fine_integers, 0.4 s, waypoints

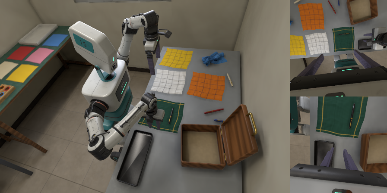R 394 -199 148, 0 0 -100, 100 -6 0, 40. L 370 49 413, 0 0 -100, 0 -100 0, 128. Base. Camera 595 -656 1052, -27 57 -77, 96 25 -15
39365,-19928,14771,22827,21567,34,3970,36982,4871,41315,31401,25,3,12800,0,0,0

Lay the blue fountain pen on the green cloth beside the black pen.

39327,-19968,14787,22830,21568,34,3970,36997,4802,41328,31403,23,5,12800,-4,-1,-978
